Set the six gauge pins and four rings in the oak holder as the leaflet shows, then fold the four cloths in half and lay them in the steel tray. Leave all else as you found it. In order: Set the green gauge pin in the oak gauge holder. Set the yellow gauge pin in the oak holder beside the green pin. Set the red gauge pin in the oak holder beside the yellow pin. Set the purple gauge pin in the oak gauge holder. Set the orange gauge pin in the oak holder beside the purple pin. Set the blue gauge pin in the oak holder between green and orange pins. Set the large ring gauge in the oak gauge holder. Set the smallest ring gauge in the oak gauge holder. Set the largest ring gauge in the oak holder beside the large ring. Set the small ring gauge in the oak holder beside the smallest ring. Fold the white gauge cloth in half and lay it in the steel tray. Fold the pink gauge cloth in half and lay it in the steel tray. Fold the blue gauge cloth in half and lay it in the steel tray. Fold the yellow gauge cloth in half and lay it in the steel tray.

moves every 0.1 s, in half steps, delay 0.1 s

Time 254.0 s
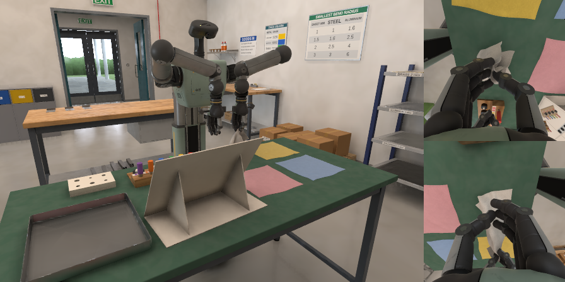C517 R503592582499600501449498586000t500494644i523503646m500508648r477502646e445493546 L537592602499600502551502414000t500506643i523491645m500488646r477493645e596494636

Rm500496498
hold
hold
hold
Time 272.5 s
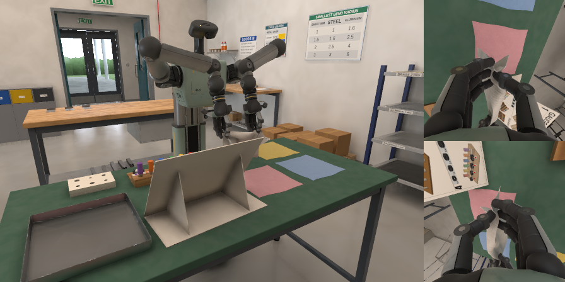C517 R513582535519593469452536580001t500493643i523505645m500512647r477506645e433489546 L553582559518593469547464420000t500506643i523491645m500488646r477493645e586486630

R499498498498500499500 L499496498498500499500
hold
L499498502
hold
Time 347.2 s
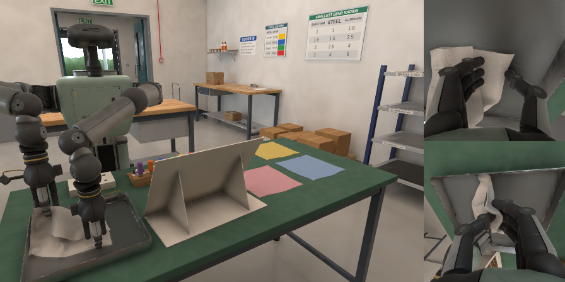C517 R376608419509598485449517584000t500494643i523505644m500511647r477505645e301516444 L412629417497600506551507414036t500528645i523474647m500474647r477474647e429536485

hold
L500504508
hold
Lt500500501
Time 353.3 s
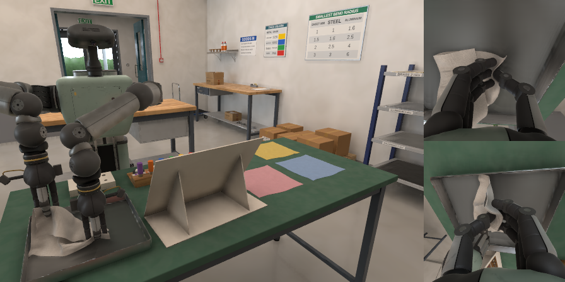C517 R376608419509598485449517584000t500494643i523505644m500511647r477505645e301516444 L412626418499600502551502414000t500506643i523495645m500489646r477495645e434532486

R500506508495500497500 L510498507
R501508510495502497500 L513498509
R501512512493502496500 L515498508
R501514512493500496500 L517498510
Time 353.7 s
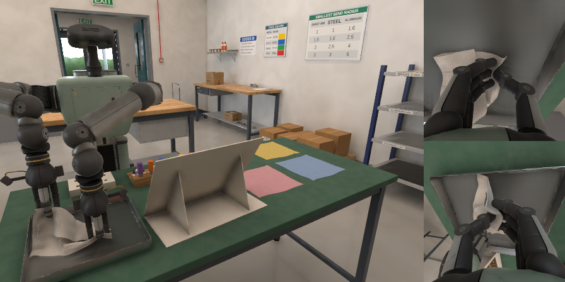C517 R376610421511598481450522584000t500494643i523505644m500511647r477505645e300517444 L414626419499600501551502414000t500506643i523495645m500489646r477495645e436532486

R499516513493500496500 L517500510
R499516513490500494500 L520500511
R499516513492500494500 L520500513498500499500
R499514511495500495500e494506500 L522498511
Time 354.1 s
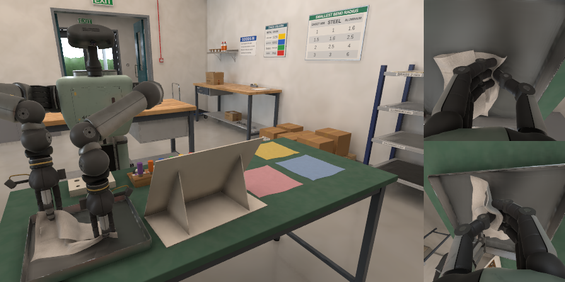C517 R376614423515596475451529582000t500494643i523505644m500511647r477505645e297519444 L418626420499600501551501414000t500506643i523495645m500489646r477495645e440531487

R497514511493500498500 L522498511
R496514509493500498500 L520498511
R494518510495500497500 L519498509
R494518510495500497500 L517500510
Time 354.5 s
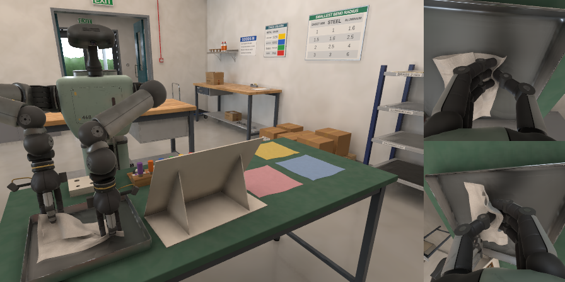C517 R375618424517594471452533581000t500494643i523505644m500511647r477505645e296521444 L422626422500600500551500414000t500506643i523495645m500489646r477495645e445530488

R495518512495500497500 L515500508
R495520512495500497500 L512498507r500501500
R494518510495500497500 L510498506
R494518510495500497500 L507498504
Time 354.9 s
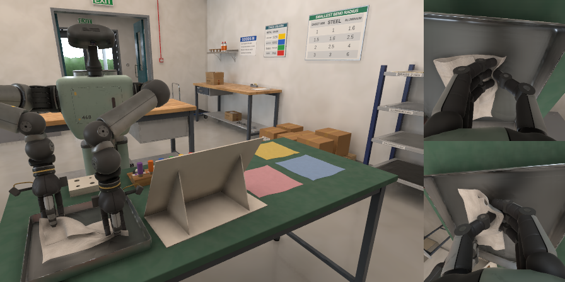C517 R374623426519593468453537580000t500494643i523505644m500511647r477505645e294524443 L425627423500600500551500414000t500506643i523495645m500489646r477495645e448530489

R496516509495500497500 L504498505
R496512507
R498508507 Lm500507498
R500504506498500499500
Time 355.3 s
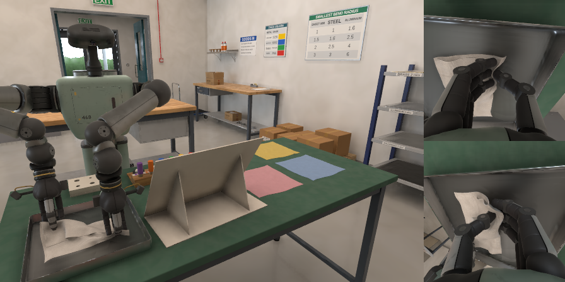C517 R373626427520592465453540579000t500494643i523505644m500511647r477505645e293527443 L425627423500600500551501414000t500506643i523495645m500489646r477495645e449530489

hold
R501498502500500500500 Lt500494498
R501498502
hold
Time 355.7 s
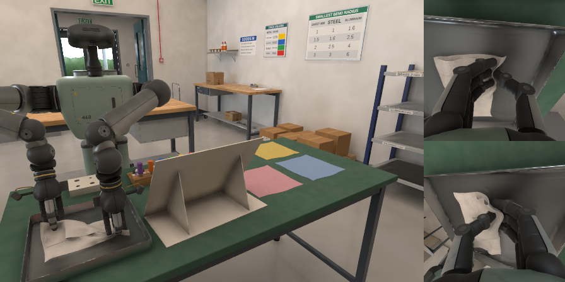C517 R373627427521591465453541578000t500494643i523505644m500511647r477505645e293527443 L425627423500600500551500414000t500506643i523495645m500489647r477495645e449530489

Li500501500
Lt500494497r500502499
L502498501
hold
L501498502
Lm500508498
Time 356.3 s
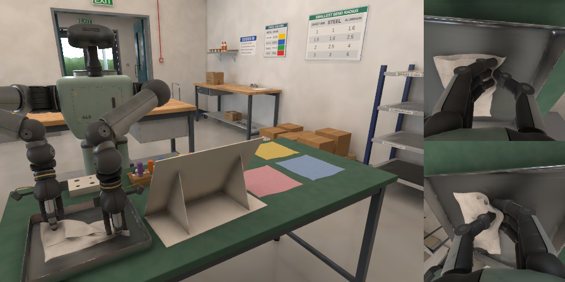C517 R373627428521591465453541579000t500494643i523505644m500511647r477505645e293527443 L426627423500600500551500414000t500506643i523496645m500489647r477495645e449530489

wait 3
Rt500505498i500501501m500493498
Rt500501499i500503501m500495498r500502501
R499498504t500493501i500508502m500501499r500507502
R499496504502500501500t500494502i500505502m500499500r500505502
R499496504t500491501i500506501m500503499r500507501
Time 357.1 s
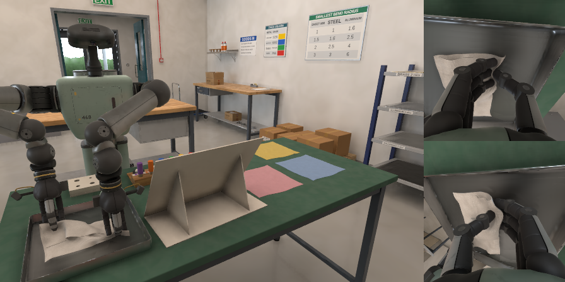C517 R373627428520592466453540579004t500490644i523510646m500511647r477509646e293527443 L426626423500600500551500414000t500506643i523496645m500489647r477495645e449530489

R500496506502500501500t500495501i500502501m500501500r500503501
R500496506t500494500i500505500m500504500r500505500
R502496506502500501500t500498500i500502500m500501500r500502500
R500496506503500503500t500496500i500505500m500504500r500504500
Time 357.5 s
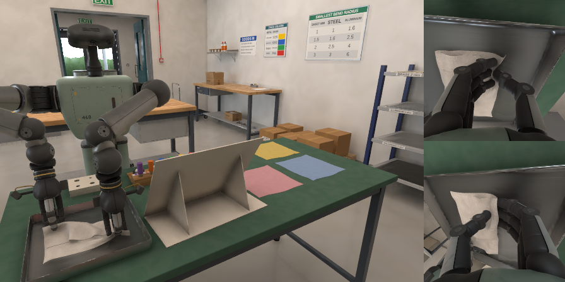C517 R372626429520592467453539579011t500484645i523514647m500514647r477514647e293527443 L426626423500600500551500414000t500506643i523496645m500489647r477496645e449530489

R499494504503500503500t500499500i500502500m500502500r500502500
R501490504503500503500t500496500i500504500m500505500r500504500
R502486506505500503500t500499500i500501500m500502500r500501500
R502482506505500503500t500495500i500504500m500504500r500504500
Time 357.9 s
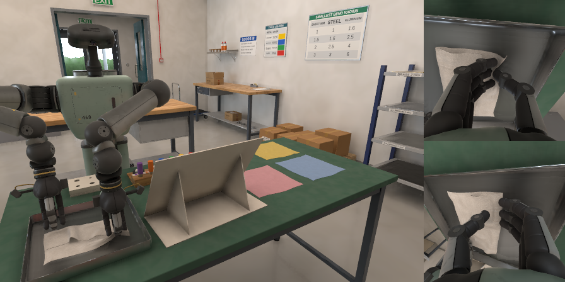C517 R372625429518594470452535581018t500482645i523517647m500517647r477517647e294526443 L426626422500600500551500414000t500506643i523496645m500489647r477496645e449530489

R499478504505500503500t500498500i500501500m500501500r500501500
R501474504505500503500t500495500i500504500m500504500r500505500
R501474504505500503500t500499500i500501500m500501500r500501500e505482503
R501480504505500503500t500496500i500504500m500504500r500504500e507484502
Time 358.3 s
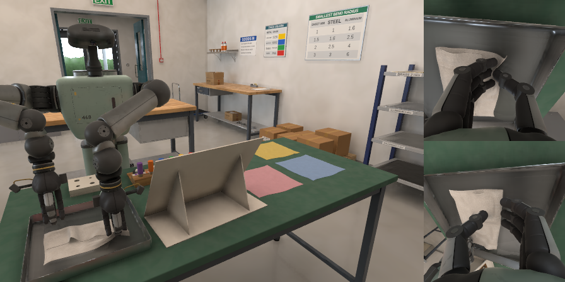C517 R372620430516595473452531582024t500478645i523520647m500520647r477520647e294523444 L426626423500600500551500414000t500506643i523496645m500489647r477496645e449530489

R503486503505500505500t500495500i500506500m500506500r500506500
R505492496505500505500t500495500r500505500
R511496489508500506500
R517498479512500507500
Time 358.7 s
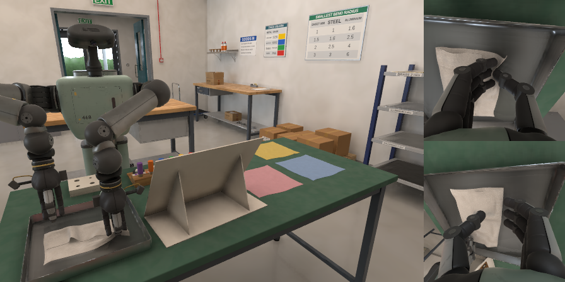C517 R373618429513597478451526583034t500474645i523525647m500525647r477525647e295520444 L426626423500600500551500414000t500506643i523496645m500489647r477496645e449530489

R522498469515500508500
R525500464513500509500
R528500459513500509500
R528500459515500508500
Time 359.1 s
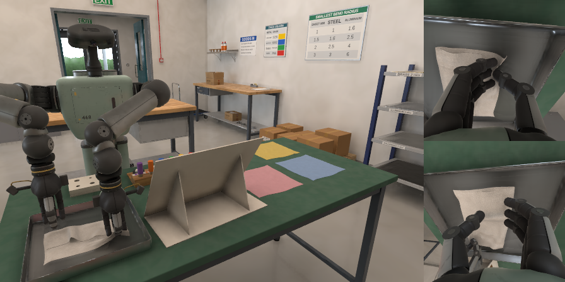C517 R378618422507599488450514585036t500473645i523526647m500526647r477526647e304520442 L426627422500600500551500414000t500506643i523496645m500489647r477496645e449530489

R527500461515500508500
R522500469510500507500
R520502474508500506500
R515506481507500504500
